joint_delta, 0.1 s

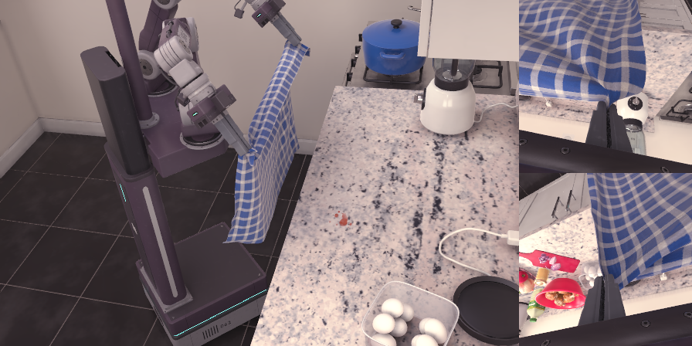R joints 115 11 70 31 73 -60, -8 -642 340, 27 -57 -77, 85 52 -9, 2. L joints -53 19 61 0 58 0, 382 -250 335, 40 -53 -75, 80 60 0, 2. Torso joints 642. Camera -449 -1647 1139, 33 71 -62, 87 -49 -10

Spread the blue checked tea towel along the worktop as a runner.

R507498498503499497501 L498495496496512501498
